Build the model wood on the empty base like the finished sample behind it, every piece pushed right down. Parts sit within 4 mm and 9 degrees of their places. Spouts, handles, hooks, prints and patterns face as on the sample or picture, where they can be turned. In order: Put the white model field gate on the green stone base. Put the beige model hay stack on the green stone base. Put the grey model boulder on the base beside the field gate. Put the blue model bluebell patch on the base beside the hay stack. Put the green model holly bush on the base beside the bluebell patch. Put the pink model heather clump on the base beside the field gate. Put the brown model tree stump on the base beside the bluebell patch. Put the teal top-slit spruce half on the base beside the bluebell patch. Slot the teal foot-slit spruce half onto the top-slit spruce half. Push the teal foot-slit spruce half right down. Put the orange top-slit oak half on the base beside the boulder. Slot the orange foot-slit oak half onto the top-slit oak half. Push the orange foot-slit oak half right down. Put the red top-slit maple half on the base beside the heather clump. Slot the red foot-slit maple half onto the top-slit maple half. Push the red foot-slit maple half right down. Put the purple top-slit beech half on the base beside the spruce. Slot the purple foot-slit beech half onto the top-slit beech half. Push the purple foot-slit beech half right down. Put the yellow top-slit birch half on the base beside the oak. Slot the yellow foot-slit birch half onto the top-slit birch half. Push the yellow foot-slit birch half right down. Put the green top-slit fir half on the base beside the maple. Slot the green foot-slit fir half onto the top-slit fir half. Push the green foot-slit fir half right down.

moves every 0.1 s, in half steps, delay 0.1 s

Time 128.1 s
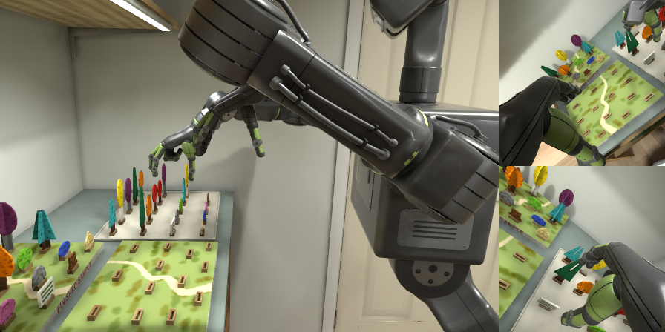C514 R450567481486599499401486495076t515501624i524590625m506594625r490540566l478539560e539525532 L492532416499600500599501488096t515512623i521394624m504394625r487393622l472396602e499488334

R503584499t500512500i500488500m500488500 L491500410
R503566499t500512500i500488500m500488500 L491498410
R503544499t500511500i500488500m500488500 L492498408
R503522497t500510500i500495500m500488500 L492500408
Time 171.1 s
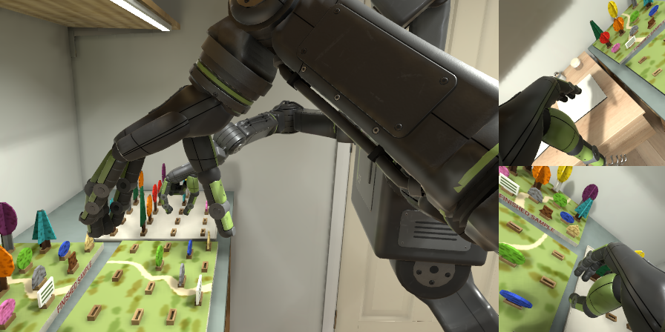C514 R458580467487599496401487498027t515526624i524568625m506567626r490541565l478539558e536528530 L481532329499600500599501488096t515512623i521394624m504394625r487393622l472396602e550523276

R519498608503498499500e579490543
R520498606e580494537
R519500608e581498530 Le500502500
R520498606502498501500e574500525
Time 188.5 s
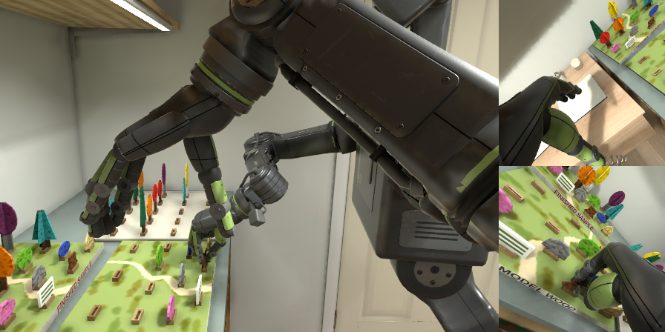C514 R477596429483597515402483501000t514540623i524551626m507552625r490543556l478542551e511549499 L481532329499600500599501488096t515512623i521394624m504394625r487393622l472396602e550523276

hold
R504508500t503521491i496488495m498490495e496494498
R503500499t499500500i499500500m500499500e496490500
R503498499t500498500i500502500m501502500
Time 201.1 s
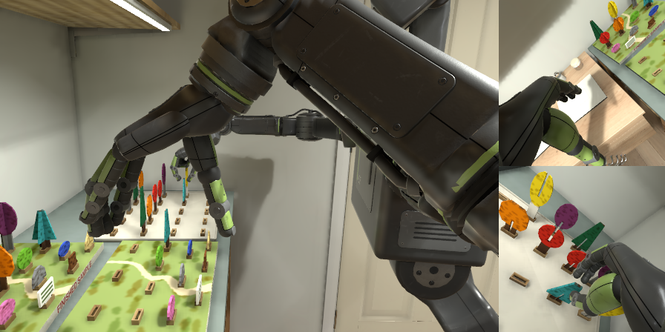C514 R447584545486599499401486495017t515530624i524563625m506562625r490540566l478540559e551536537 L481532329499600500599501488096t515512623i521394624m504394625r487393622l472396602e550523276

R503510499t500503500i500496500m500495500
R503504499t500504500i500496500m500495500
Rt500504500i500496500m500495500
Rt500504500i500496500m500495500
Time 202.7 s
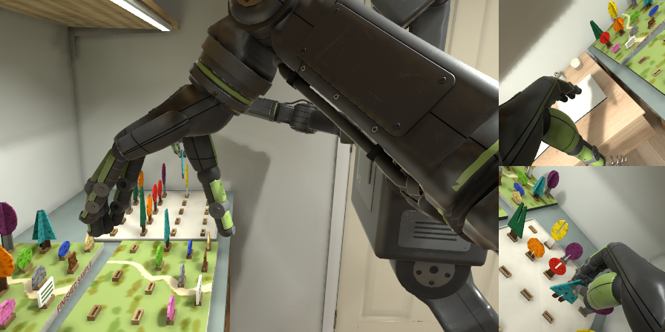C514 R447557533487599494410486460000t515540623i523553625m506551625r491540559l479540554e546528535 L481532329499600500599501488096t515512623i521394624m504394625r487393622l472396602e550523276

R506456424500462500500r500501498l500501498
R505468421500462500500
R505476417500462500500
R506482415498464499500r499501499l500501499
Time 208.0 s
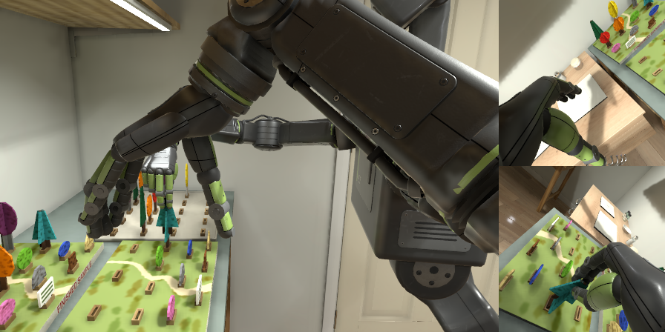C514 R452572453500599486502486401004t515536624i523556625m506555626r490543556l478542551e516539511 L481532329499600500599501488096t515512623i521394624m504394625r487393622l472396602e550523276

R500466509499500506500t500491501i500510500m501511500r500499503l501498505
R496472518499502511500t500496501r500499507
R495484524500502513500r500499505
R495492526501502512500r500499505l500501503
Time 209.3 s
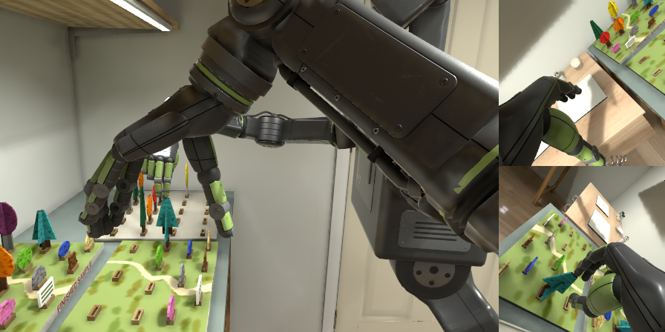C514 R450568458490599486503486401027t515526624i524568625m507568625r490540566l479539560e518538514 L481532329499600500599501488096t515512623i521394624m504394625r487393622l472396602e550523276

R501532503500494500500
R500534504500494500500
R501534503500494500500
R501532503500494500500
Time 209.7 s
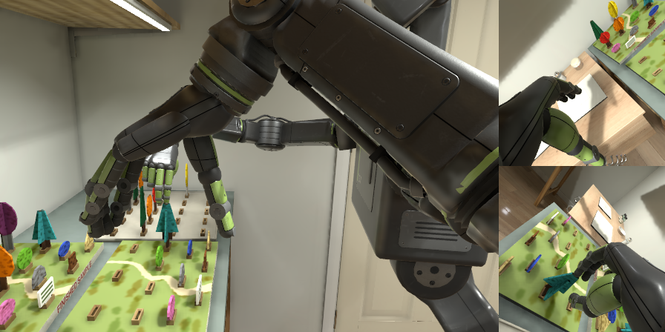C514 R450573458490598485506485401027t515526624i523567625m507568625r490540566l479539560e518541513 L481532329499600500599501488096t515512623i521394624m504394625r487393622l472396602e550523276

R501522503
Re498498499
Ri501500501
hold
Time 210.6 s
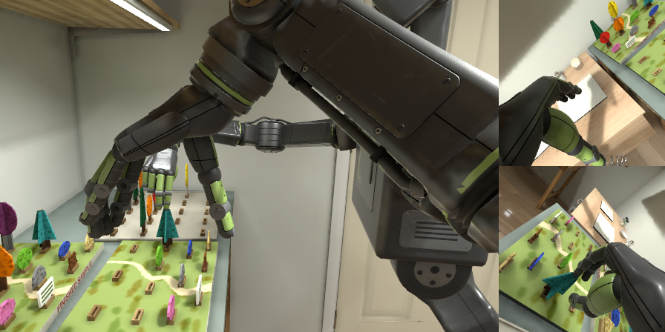C514 R449575457490598483509484402026t515526624i524567625m507568625r490540566l479539560e517541512 L481532329499600500599501488096t515512623i521394624m504394625r487393622l472396602e550523276

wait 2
R500526504
R500528504i500502501
R502530505
R502532505i501502501
hold
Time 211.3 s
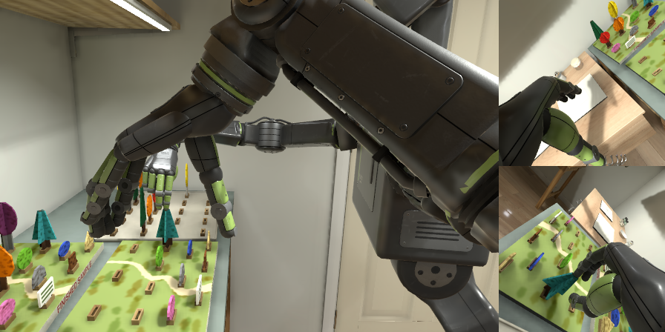C514 R449575457490598483509484402026t515526624i523567625m507568625r490540566l479539560e518541512 L482532329499600500599501488096t515512623i521394624m504394625r487393622l472396602e550523276

hold
R500516504
R500498504
R500482504i501502501
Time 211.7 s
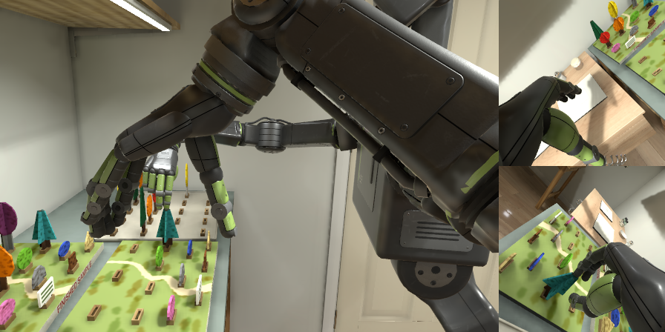C514 R449575458491598483509484402027t515526624i524567626m507568625r490540566l479539560e517541512 L482532329499600500599501488096t515512623i521394624m504394625r487393622l472396602e550523276

R501466503
R504444502i500499500
R506434501i499499499
R504442502e494466499
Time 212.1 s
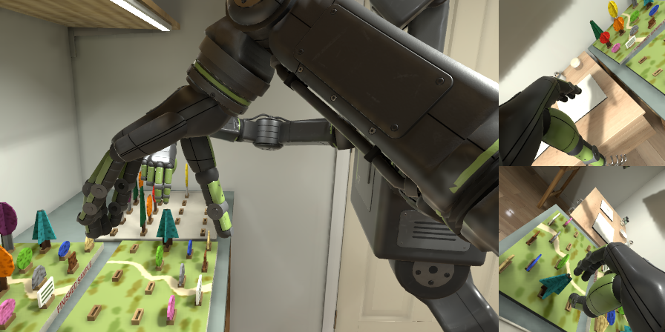C514 R449567458491598485509486401027t515526624i525568626m507568625r490540566l479539560e517536512 L481532329499600500599501488096t515512623i521394624m504394625r487393622l472396602e550523276

R502460501i499499499e495474497
R501478503
R502490501
hold
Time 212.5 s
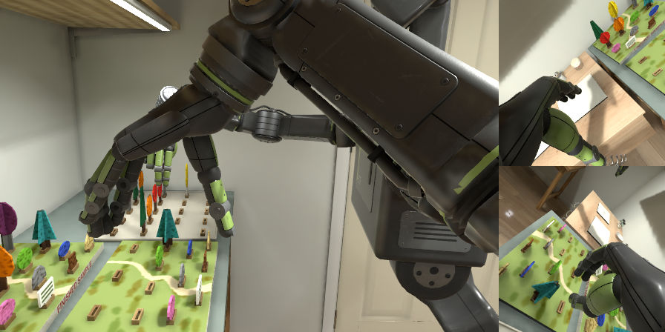C514 R449559458491598485509486401026t515526624i523567625m507568625r490540566l479539560e516533512 L481532329499600500599501488096t515512623i521394624m504394625r487393622l472396602e550523276

hold
B500500501
B500497508
B501492521
B502486536
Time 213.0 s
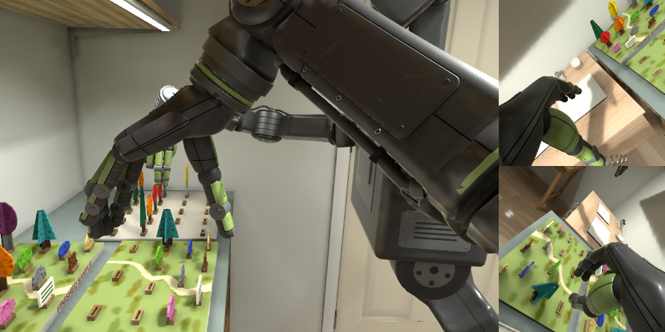C514 R449559456491598485510486401026t515526624i523567625m507568625r490540566l479539560e513533512 L482533328499600501599501489096t515512623i521394624m504394625r487393622l472396602e553523277

B503482550
B504478560
B505475568
B505473572
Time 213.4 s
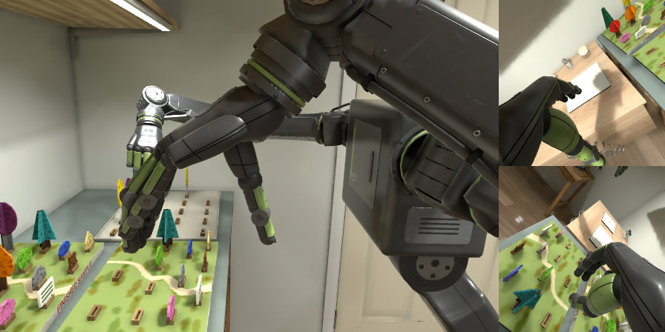C514 R442560444493598484525486404026t515526624i523567625m507568625r490540566l479539560e496533508 L495532322499600500600501505096t515512623i521394624m504394625r487393622l472396602e575523283

B505473574
B505474571
B504476564
B503480555
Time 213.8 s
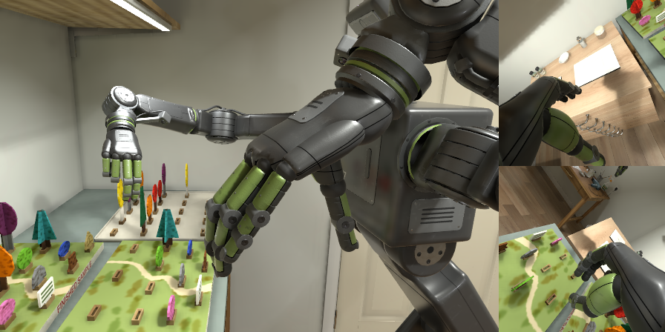C514 R436560425497598483545486412026t515526624i523567625m507568625r490540566l479539560e476533499 L514532317499600500597501526096t515512623i521394624m504394625r487393622l472396602e600523296

B503484544
B502489530
B501495515
hold
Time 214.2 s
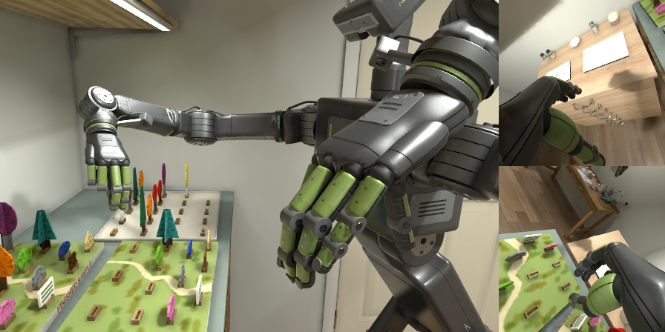C514 R435560414499598482555486418026t515526624i523567625m507568625r490540566l479539560e467533493 L525532316499600500593501537096t515512623i521394624m504394625r487393622l472396602e611523303

hold
hold
hold
hold
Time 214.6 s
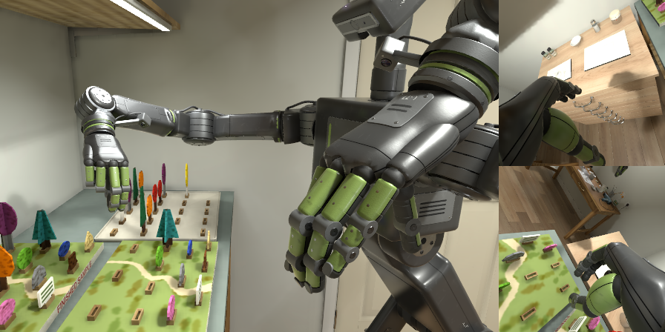C514 R435559413499598482555486418026t515526624i523567625m507568625r490540566l479539560e467533493 L525533316499600500593501537096t515512623i521394624m504394625r487393622l472396602e611523303

hold
R501492503e501494498 L501492503e498494499
R502476501e501480498 L501478503e500478500
R502460501e501462498 L501460503e500462500
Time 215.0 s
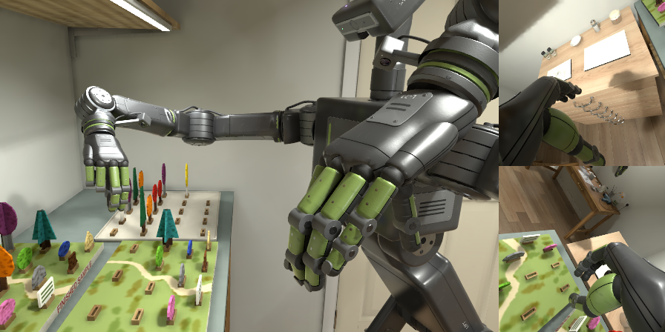C514 R435559413499598482555486418026t515526624i523567625m507568625r490540566l479539560e467531493 L525531316499600500593501537096t515512623i521394624m504394625r487393622l472396602e610521303

R501450503e501452498 L501448503e498454499
R501446503e499452497 L503446503e496454498
R503448503e499454497 L503448503e496454498
R503460503e500458500 L501458503e500458500
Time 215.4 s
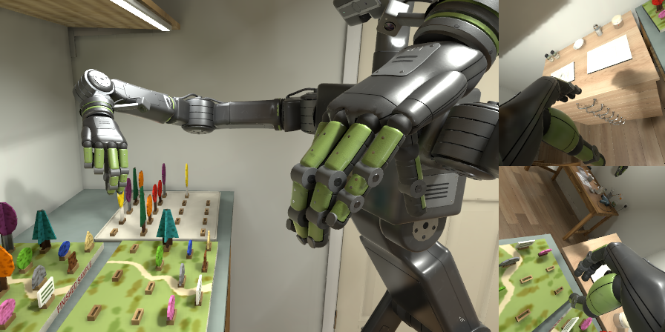C514 R435548413499598482555486418026t515526624i523567625m507568625r490540566l479539560e467521493 L525521316499600500593501537096t515512623i521394624m504394625r487393622l472396602e610511303

R501476503e500470500 L501474503e504468502
R501490503
hold
hold
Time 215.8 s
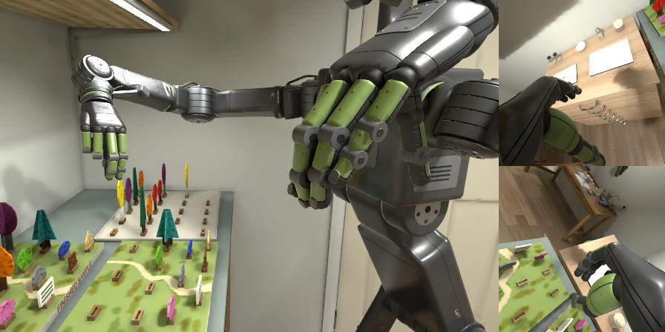C514 R435544413499598482555486418026t515526624i523567625m507568625r490540566l479539560e467517493 L525517316499600500593501537096t515512623i521394624m504394625r487393622l472396602e611507303

hold
hold
hold
Re500482504 L501498503
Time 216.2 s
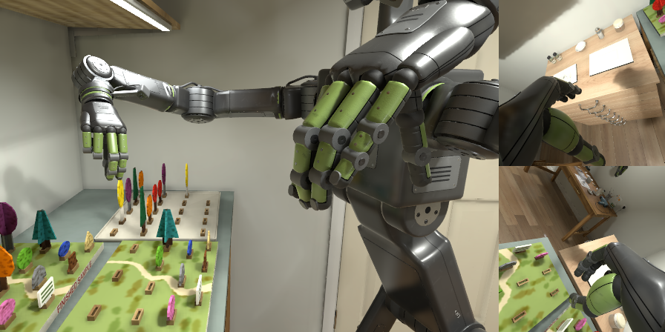C514 R435544413499598482555486418026t515526624i523567625m507568625r490540566l479539560e467517493 L525517316499600500593501537096t515512623i521394624m504394625r487393622l472396602e611507303

Re500466509
R503498503e498462508
Re502464505
Re501464503
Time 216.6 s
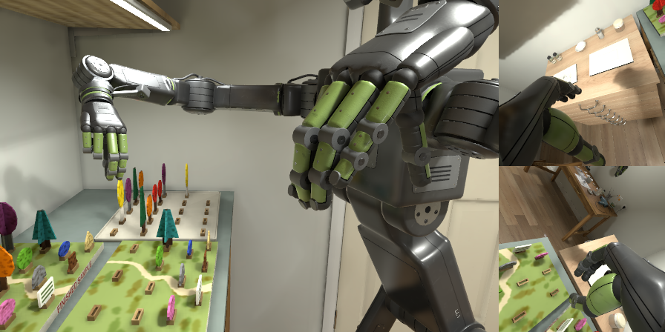C514 R435544413499598482555486418026t515526624i523567625m507568625r490540566l479539560e467509495 L525517316499600500593501537096t515512623i521394624m504394625r487393622l472396602e611507303

Re502466501
Re504472502
hold
hold
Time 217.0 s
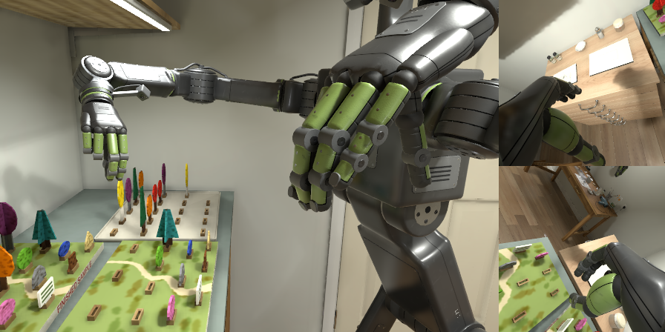C514 R435544413499598482555486418026t515526624i523567625m507568625r490540566l479539560e468504496 L525517316499600500593501537096t515512623i521394624m504394625r487393622l472396602e611507303

R500498504
hold
hold
R498502523500506500500
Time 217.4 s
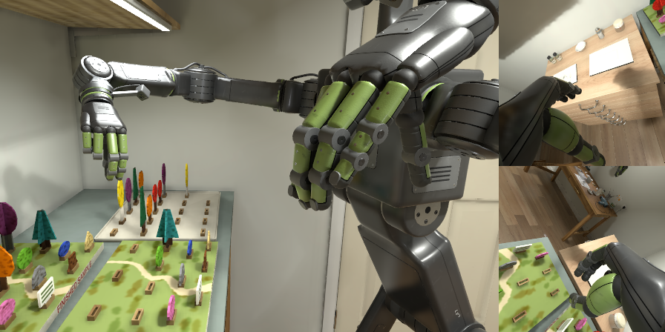C514 R435544413499598482555486418026t515526624i523567625m507568625r490540566l479539560e468504496 L525517316499600500593501537096t515512623i521394624m504394625r487393622l472396602e611507303

R494506548500512500500
R486510577501520498500
R483512595501528498500e527502581
R481514604501534498500e538500590
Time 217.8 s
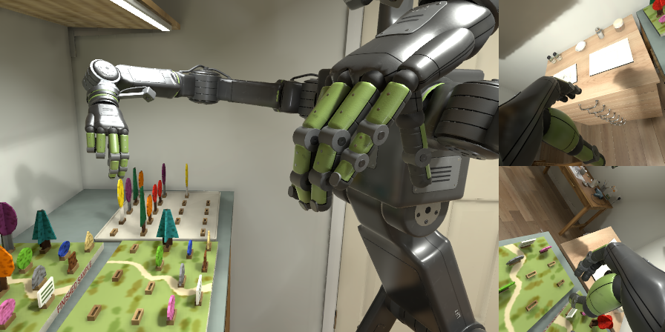C514 R432546428497599483543486411026t515526624i523567625m507568625r490540566l479539560e472505509 L525517316499600500593501537096t515512623i521394624m504394625r487393622l472396602e611507303

R482514602501536498500e542502585
R483516600501536498500
R483514595501536498500
R482514591501536498500
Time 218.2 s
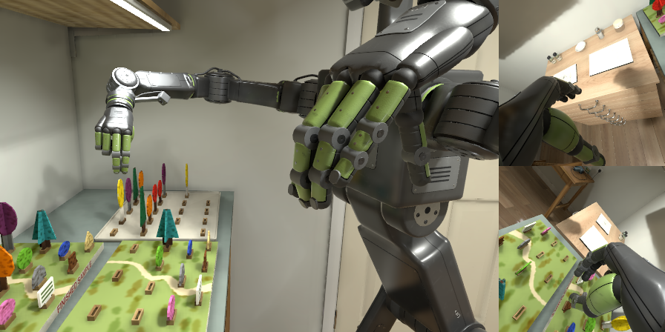C514 R428550449494599485517486402026t515526624i523567625m507568625r490540566l479539560e481507526 L525517316499600500593501537096t515512623i521394624m504394625r487393622l472396602e611508303

R483512589501536498500
R483512589501536498500
R484512587499536497500
R484512583499536497500e542502539
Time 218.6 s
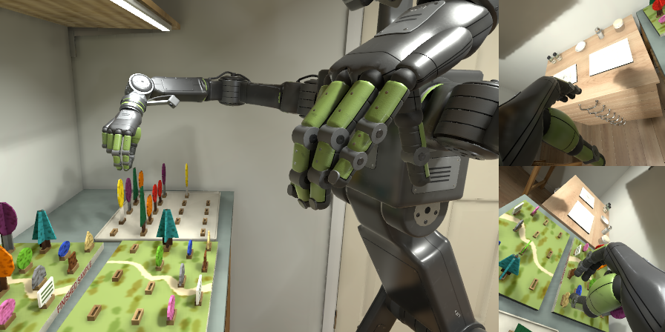C514 R424553468492599486490486401026t515526624i523567625m507568625r490540566l479539560e490509537 L525517316499600500593501537096t515512623i521394624m504394625r487393622l472396602e610508303

R484512583500536500500e542500537
R484512583500536500500
R486514584501538498500
R485512581501536498500
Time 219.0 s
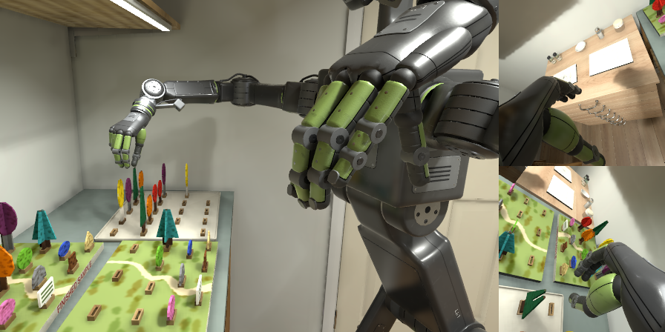C514 R420556486490599489464486408026t515526624i523567625m507568625r490540566l479539560e499510545 L525517316499600500593501537096t515512623i521394624m504394625r487393622l472396602e611507303

R485510581501536498500
R484510583500536500500
R484512583498536499500
R484512583498536499500
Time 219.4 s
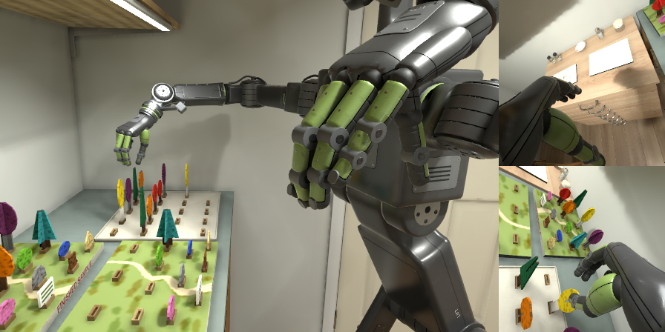C514 R416559504488599491440486421026t515526624i523567625m507568625r490540566l479539560e506511549 L525517316499600500593501537096t515512623i521394624m504394625r487393622l472396602e610507303

R484512583500536500500
R484512583501536498500
R485512586499536497500
R483512585498536499500
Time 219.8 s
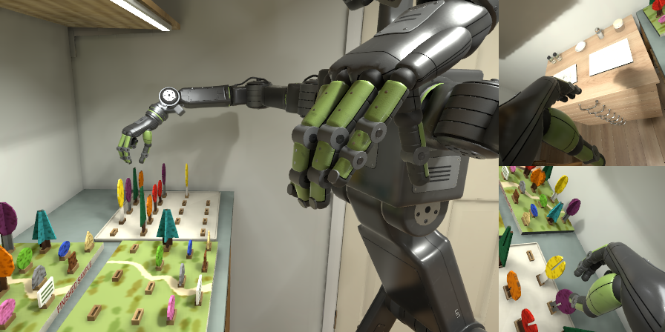C514 R413562523488599494421486440026t515526624i523567625m507568625r490540566l479539560e510512551 L525517316499600500593501537096t515512623i521394624m504394625r487393622l472396602e610507303

R483512589500538500500
R482512591500538500500
R482512591500536500500
R481516595500536500500
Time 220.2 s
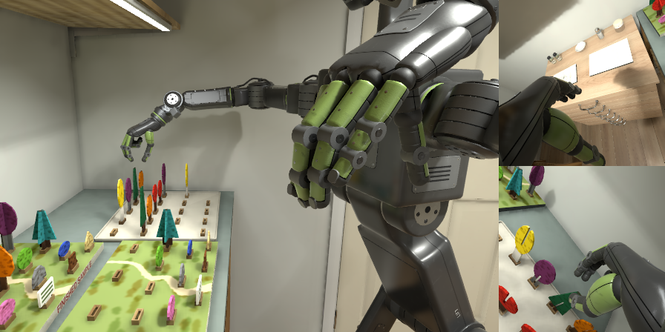C514 R409565542487599496408486464026t515526624i523567625m507568625r490540566l479539560e511512552 L525517316499600500593501537096t515512623i521394624m504394625r487393622l472396602e610507303

R480520596498536499500
R482530593498534499500
R482540582500530500500
R490542555502524501500
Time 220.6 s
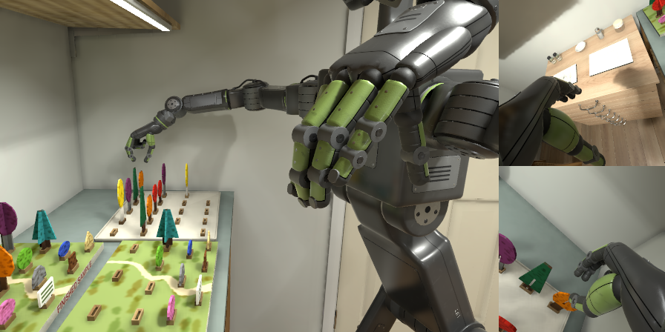C514 R405572562487599498402486488026t515526624i523567625m507568625r490540566l479539560e505513549 L525517316499600500593501537096t515512623i521394624m504394625r487393622l472396602e610507303

R497538525502516501500e484502491 Le499500502
R501522507
hold
hold
